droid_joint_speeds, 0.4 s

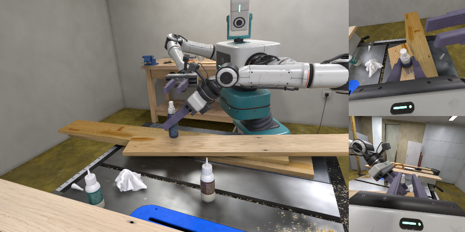R joints 109 2 -111 107 -21 -39 -49, 420 281 213, 38 93 0, 93 -38 0, 36. L joints 68 105 -62 129 -80 41 -3, 448 344 115, 68 -35 -64, -46 -89 0, 33. Torso joints 325. Camera 491 1056 424, -8 -93 -37, -99 12 -8

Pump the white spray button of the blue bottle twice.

[0.00, 0.00, 0.00, 0.00, 0.00, 0.00, 0.00, 0.72, -0.03, -0.06, -0.01, 0.03, -0.04, -0.02, 0.00, 0.82, 0.000]
